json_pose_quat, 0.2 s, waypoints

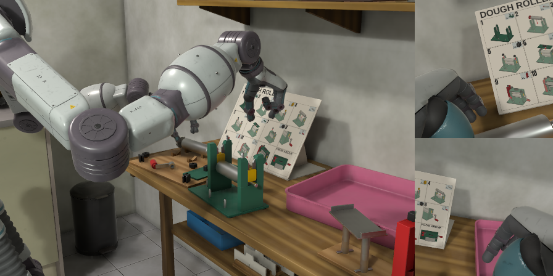R 720 -337 1097, 1 33 -94, 100 0 1, 27, tips 21 25 153, 22 91 155, 9 54 93. L 698 250 894, 30 -23 -92, -90 -39 -20, 72, tips 21 -12 153, 29 -104 154, 6 -105 154. Camera 60 -1564 1433, 36 89 -28, 93 -38 -1
{"right": {"position": [0.720, -0.337, 1.097], "rotation": [0.114, -0.695, -0.699, -0.120], "gripper": 0.027, "thumb": [0.021, 0.025, 0.153], "index": [0.022, 0.091, 0.155], "middle": [0.009, 0.054, 0.093]}, "left": {"position": [0.698, 0.250, 0.894], "rotation": [0.012, 0.811, -0.552, 0.195], "gripper": 0.072, "thumb": [0.021, -0.012, 0.153], "index": [0.029, -0.104, 0.154], "middle": [0.006, -0.105, 0.154]}}

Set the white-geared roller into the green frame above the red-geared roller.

{"right": {"position": [0.721, -0.337, 1.099], "rotation": [0.116, -0.700, -0.694, -0.123], "middle": [0.009, 0.054, 0.092]}, "left": {"index": [0.029, -0.103, 0.154]}}
